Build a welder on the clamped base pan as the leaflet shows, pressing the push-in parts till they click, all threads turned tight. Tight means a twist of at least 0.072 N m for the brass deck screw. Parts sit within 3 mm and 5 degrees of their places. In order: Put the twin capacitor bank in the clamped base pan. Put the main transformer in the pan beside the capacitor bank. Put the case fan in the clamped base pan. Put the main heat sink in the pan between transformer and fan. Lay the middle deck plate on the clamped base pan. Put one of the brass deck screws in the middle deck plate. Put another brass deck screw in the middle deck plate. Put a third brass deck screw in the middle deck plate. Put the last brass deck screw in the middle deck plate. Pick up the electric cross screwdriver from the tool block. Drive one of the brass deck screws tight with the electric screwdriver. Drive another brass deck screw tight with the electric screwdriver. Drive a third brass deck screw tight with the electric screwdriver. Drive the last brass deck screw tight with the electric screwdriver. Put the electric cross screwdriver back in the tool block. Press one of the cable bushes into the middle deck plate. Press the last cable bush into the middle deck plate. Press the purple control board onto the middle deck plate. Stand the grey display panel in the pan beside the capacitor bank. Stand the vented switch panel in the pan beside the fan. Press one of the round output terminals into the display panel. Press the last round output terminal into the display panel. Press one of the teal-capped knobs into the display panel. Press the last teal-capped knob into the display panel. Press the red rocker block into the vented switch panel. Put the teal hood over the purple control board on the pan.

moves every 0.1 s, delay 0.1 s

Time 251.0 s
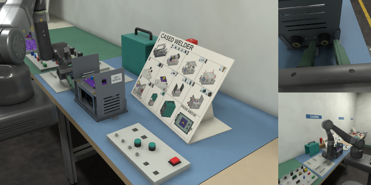C526 R433625515548550428417499444034e391505551

R493457504503509506500
R495451500504511508500
R496448499504512509500
R496447499505512508500
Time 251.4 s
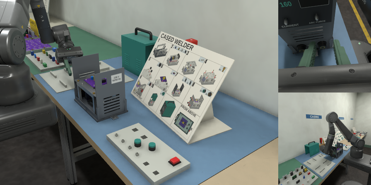C526 R430607518535557426411494454034e393487537

R497447499505512508500
R497448499506512507500
R499451498506512507500
R504459490506511506500
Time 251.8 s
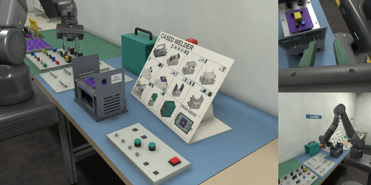C526 R429585518514567427406487470034e397470514

R511470481507511506500
R518484470508511505500
R524494461508511504500
R528499457508510504500
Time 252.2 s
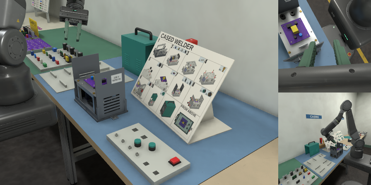C526 R433572511496575434403481484034e400461495

R529501457508509503500
R529501458508509501500
R529501458509509501500
R529501457509509500500
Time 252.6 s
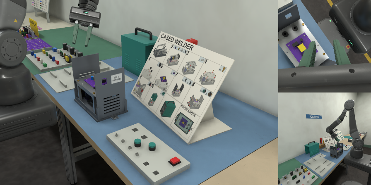C526 R445572492483582446403477496034e404458482

R530501457509509500500
R530501458508509499500
R531501458508508498500
R531501458508508497500
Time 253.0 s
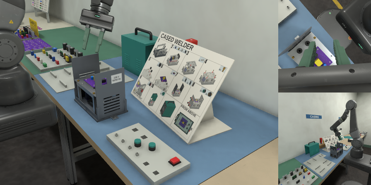C526 R457572474476589461403476507034e408457473

R531501458508508497500
R530505459508508496500
R529511461507508495500
R527521465506508494500
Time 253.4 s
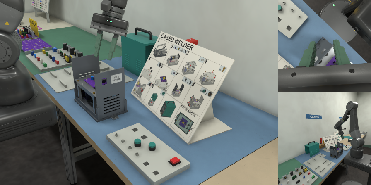C526 R470573456475594476404479516034e414458467

R525530469506507494500
R523537471506507494500
R522540472505508493500
R522541473505508492500
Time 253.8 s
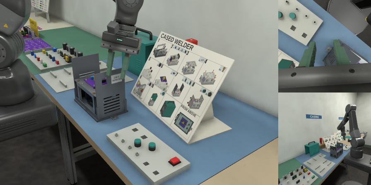C526 R480585441481598488404484525034e428462461

R522541473504507492500
R522541472503507492500
R521541473503507492500
R518540477502506493500
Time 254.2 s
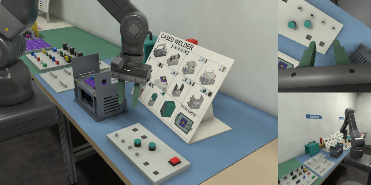C526 R490603429491600497407493535034e444470453

R514536482501505494500
R509527489501503496500
R504518495501502497500
R500509499
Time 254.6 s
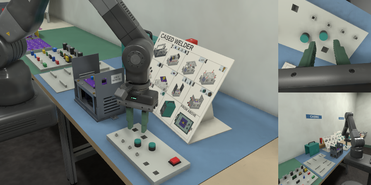C526 R497618421499600500409499542034e456480446

hold
hold
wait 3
R498499501
R498499502
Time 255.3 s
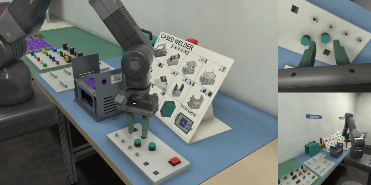C526 R497620420500600500410500543034e457481445

hold
hold
hold
R499506500
R499513500
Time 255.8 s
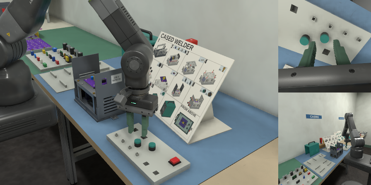C526 R497620421500600500410500543034e457481445

R499518500
R499519500499500500500
R499516500
R499510501
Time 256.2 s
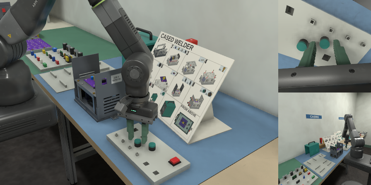C526 R497627421500600500410500543034e462486444

R499504500
R499501500
hold
R499499501500500500466
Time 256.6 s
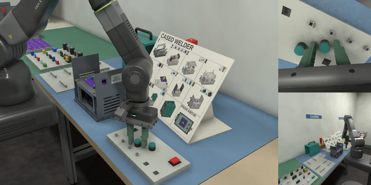C526 R497630421500600500410500543034e464488444

hold
hold
hold
hold
hold
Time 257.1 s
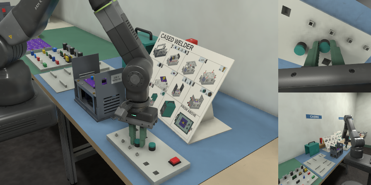C526 R497630421500600500410500543020e464488444

R499499500
R499495500
R498488501
R496478506497499499500
R493469512495498498500
R489463519492497497500
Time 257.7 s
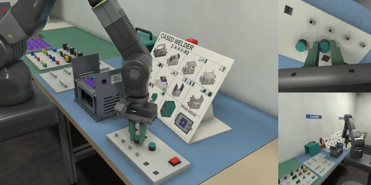C526 R496626421500600498410501543020e461484446

R486460523489497496500
R484458526487497495500
R484457527487497495500
R484457527487497495500
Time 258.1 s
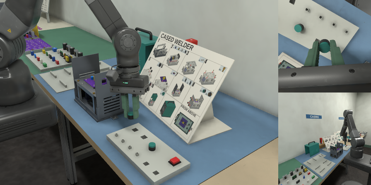C526 R491609431506598483408512537020e445471458

R484457527488497495500
R484457528488496495500
R484458528487496496500
R483463529487497496500
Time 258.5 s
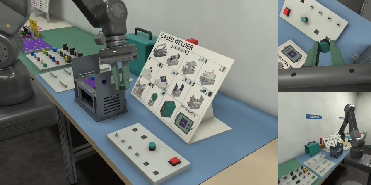C526 R485590443515592465408526529020e423461467

R482469532488497495500
R480480537488497495500
R478490541487497496500
R477496544487497496500
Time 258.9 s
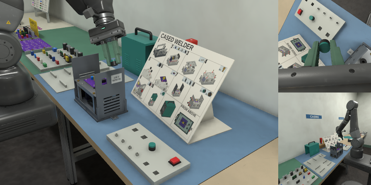C526 R477576457524583449409537518020e408457471

R476498545488497496500
R475499545488496496500
R475499546487497497500
R475499546487497497500
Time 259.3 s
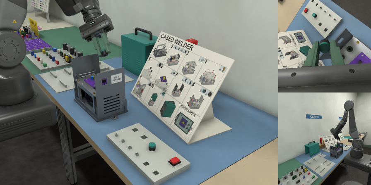C526 R467574477532569435411546505020e407459483

R475499546487497496500
R475499546487497496500
R475499546487497496500
R475499546487498496500
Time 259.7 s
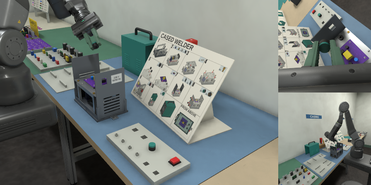C526 R457573497540553425415552491020e404465502

R475499546487498496500
R475500546487497496500
R476502543487497496500
R481510535487497496500
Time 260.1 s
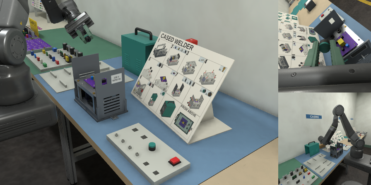C526 R446572517547535419419554476020e398475521

R487522525487497496500
R494535513487497496500
R499544503488497496500
R503545497489497496500
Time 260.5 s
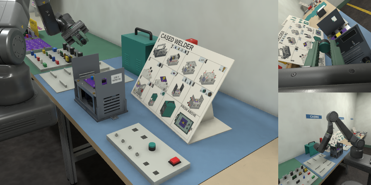C526 R440581530552515416424553462020e393491540

R504540494490497496500
R507529489493498498500
R510516484497499499500
R510506484499499500500
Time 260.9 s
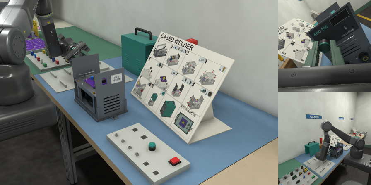C526 R442598528556499417429550451020e395511554

R507501488
R503500494500500500500
hold
hold
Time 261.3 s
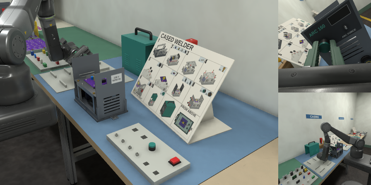C526 R445600523557498418429550450020e398512555

R500499498
hold
R501499497
R502499496
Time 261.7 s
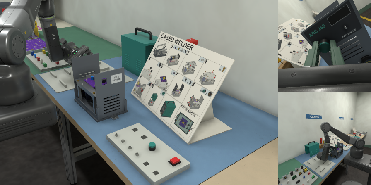C526 R445600523557498418429550450020e398512555

R503499494
R504499492
R505499491
R506499491
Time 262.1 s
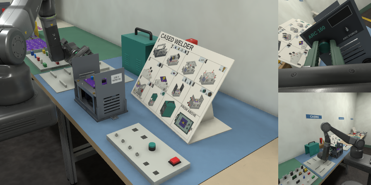C526 R447600520557498418429550450020e399512554

R506499491
R505499491
R504500492
R505500491
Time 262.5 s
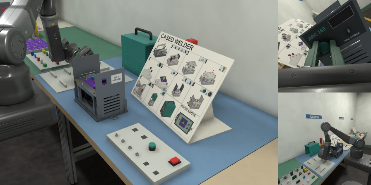C526 R448599518557498418429550450020e401511554

hold
hold
R502500496
R500500499500500500511
R499500499
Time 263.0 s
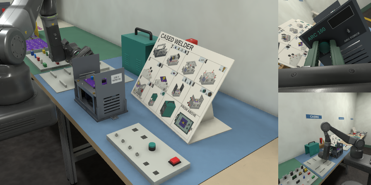C526 R448599518557498418429550450020e402511554

hold
hold
hold
R500499499
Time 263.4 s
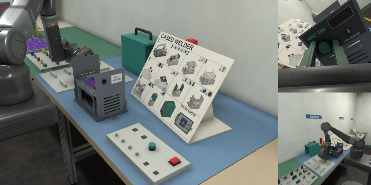C526 R448600518557498418429550450031e401511554

R499499500
R497499503
R493499508
R489497515501500500500
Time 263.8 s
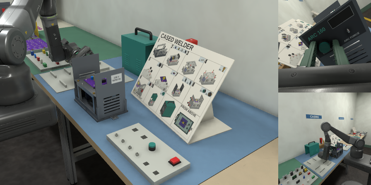C526 R447599519557498418429550450031e401511554

R486493518502500501500
R488481515505501502500
R493469508508502503504
R498459501511503504500
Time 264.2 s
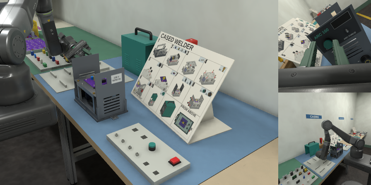C526 R442594526556504417428551454031e395507552

R501454495512504504500
R505458488512504504500
R509467481512503504500
R516480472513503505500
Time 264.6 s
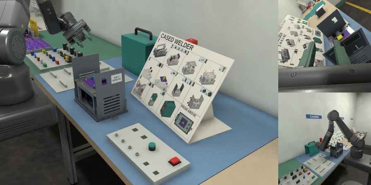C526 R444576524551522417422554467035e396485535

R522491463513504505500
R525499457512504505500
R526502456512503504500
R526502455513503504500
